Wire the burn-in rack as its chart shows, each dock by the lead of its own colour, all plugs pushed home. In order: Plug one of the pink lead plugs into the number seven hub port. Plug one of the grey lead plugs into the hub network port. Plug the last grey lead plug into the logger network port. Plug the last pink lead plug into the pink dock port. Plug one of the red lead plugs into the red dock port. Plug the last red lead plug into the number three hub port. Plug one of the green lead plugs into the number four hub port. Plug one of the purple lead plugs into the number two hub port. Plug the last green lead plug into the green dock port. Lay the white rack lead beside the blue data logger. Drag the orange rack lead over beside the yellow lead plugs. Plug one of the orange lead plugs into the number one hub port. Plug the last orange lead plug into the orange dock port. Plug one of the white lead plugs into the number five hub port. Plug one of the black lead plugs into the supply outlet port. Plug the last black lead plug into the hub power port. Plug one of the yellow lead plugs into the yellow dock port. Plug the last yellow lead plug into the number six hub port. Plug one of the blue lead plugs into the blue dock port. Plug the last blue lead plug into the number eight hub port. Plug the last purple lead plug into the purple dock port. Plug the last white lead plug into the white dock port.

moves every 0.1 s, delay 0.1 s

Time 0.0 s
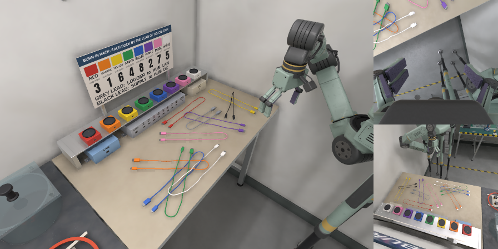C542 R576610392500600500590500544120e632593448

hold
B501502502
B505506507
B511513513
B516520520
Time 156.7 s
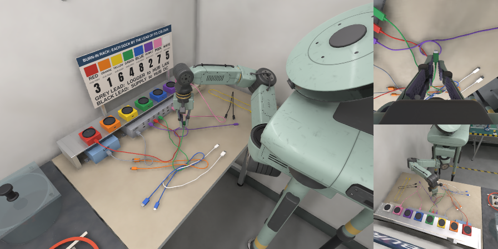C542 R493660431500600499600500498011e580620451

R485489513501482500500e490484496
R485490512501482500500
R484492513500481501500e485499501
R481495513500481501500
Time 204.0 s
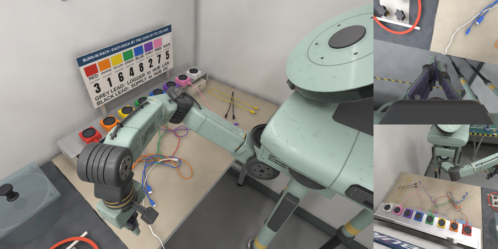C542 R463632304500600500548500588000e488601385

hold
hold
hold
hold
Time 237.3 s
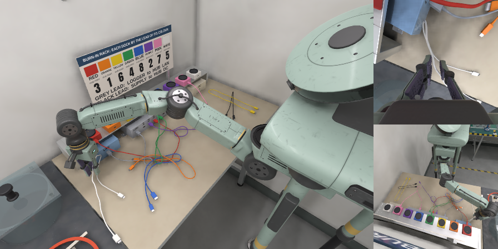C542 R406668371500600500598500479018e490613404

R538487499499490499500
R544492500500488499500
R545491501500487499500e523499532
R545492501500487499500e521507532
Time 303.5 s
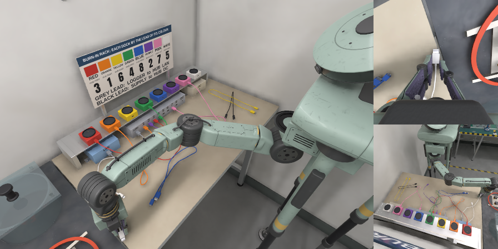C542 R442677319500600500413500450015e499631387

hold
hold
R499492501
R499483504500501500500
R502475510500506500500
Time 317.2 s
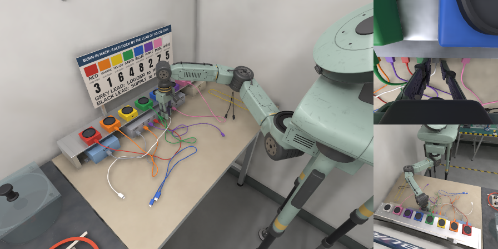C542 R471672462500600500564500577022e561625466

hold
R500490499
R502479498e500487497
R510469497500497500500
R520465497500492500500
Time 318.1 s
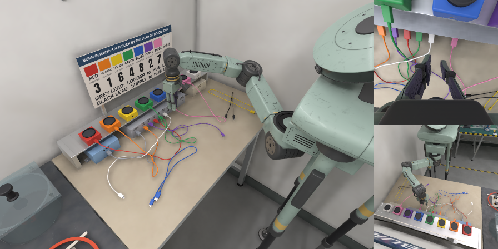C542 R483656460500600501550500586022e571617466

R535491501499482500500e531500504
R532496502500481499500e531495501
R528500503500481499500e528492499
R524502503499481499503
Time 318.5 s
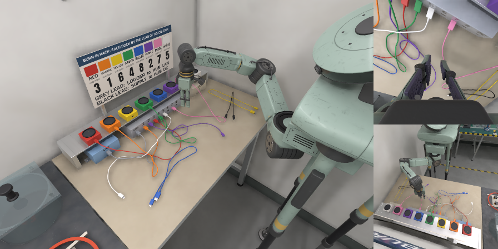C542 R498652460499600501525500597022e585616468

R523503503499481499500
R522503503500482499500e520506501
R523503503500482500495e524499497
R523502504500482500500e525494495
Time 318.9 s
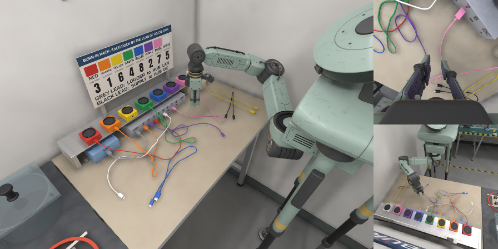C542 R508653461500600500498500600025e595618468

R524502505500481500500
R523501504500481499500e522504498
R524502504500481499500e523501496
R524503504500482499500e525496493
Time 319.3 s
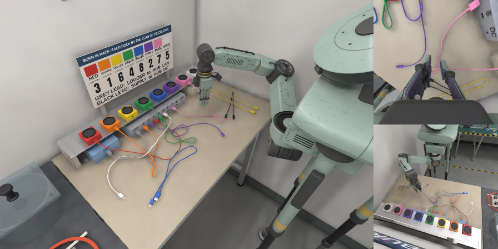C542 R518654463500600500470500596021e605618466

R524503505500482500500e525500493
R524503505499482500500e525500493
R524503504499481500500e525497491
R524503503500481500500
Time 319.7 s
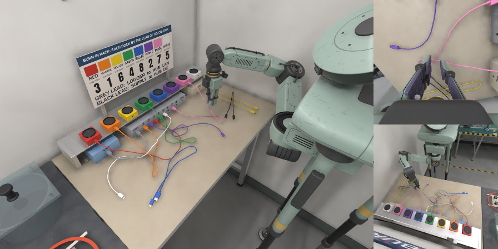C542 R529655464500600500446500584020e616618463

R523504502500481500500e523501491
R523503503500481499500e523496488
R522502503500482499500
R522502503500482500500e519508493
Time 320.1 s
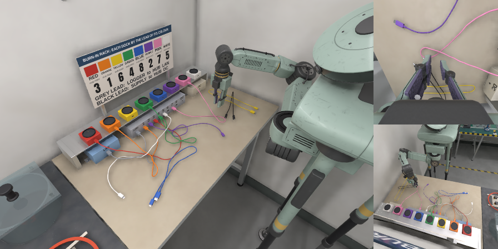C542 R538656465500600500425500566020e626617459

R522505504500482500500e521504491
R523508504500482500500e522501487
R523513501500481499500e523502486
R523517499500481499500e523500484
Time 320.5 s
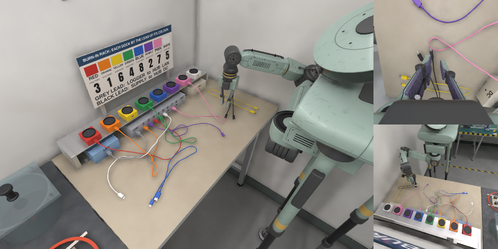C542 R548658467499600500410499544020e635619455

R524518498500481500500e525506484
R525518498500482500500
R520517499500486500500
R512515500500492500500
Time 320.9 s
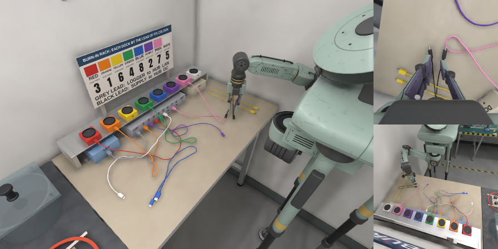C542 R558666466500600500402500517021e645623449

R505509500
R502503500500499500500
hold
hold
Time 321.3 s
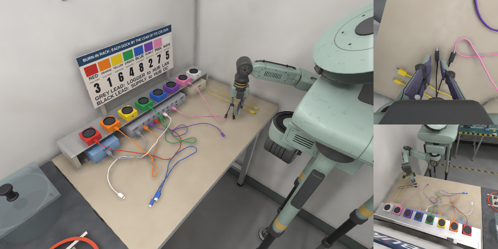C542 R561670466499600500401499510021e648627447

hold
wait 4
R499503501500499500500
R497506502500498500500
R496509503500497500500e497501503
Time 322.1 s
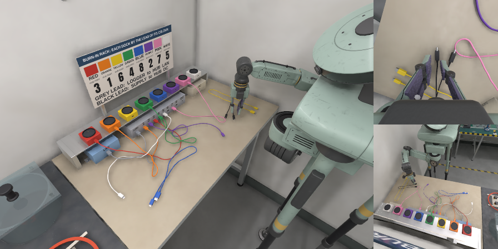C542 R561671466500600500400500509021e648627447

R497510502500497500500
R499511501
R500511500500499500500
R500510500
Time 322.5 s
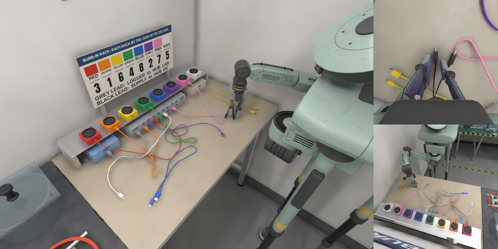C542 R560675467500600500400500506021e647629448

R500507500
hold
hold
R500500500
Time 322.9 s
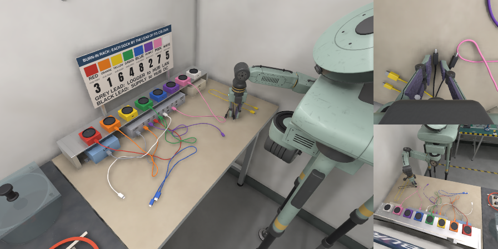C542 R560677467500600500400500505020e648631449

hold
hold
hold
hold
hold
hold
R500500500500500500479
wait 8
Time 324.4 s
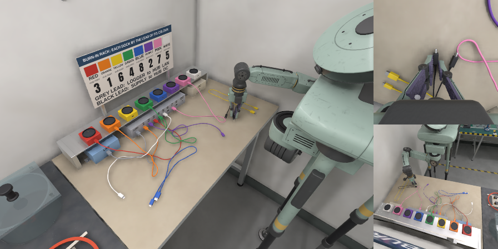C542 R560677467500600500400500505011e648631449

hold
hold
hold
hold
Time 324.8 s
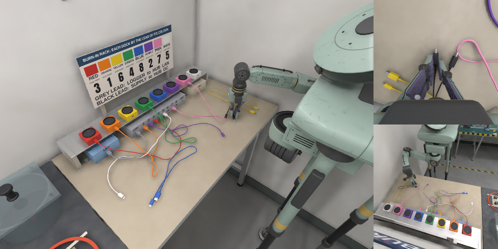C542 R560677467500600500400500505010e648631449

hold
R500491501500502500500
R499483502500505500500
R496482506500511500500e494484501
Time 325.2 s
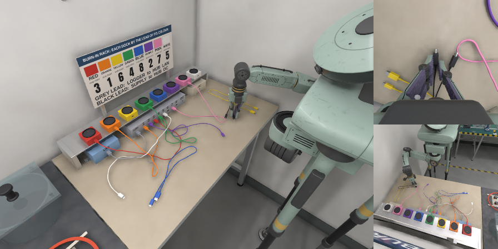C542 R560676467500600500400500506010e648630449

R494486510500516500500
R493490512500519500500
R493492512500519500500
R493495512500519500500e492489503
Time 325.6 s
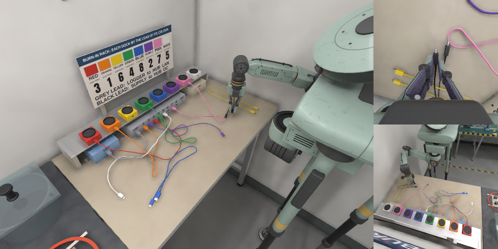C542 R558670471500600500404500527010e645624450

R493497512500519500500
R493498512500519500500
R493497512501519500500e492490502
R493496513501519500500
